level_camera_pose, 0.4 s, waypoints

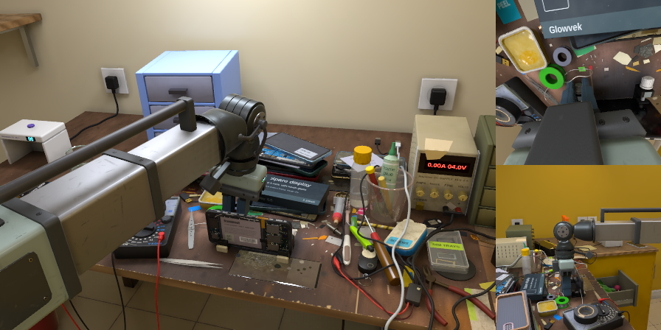R -55 488 660, -12 99 5, 93 13 -34, 16. Camera 512, -3 49 87, 100 6 0
R486622415488599505593513466016

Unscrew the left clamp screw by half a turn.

R487622415464593513587538469026
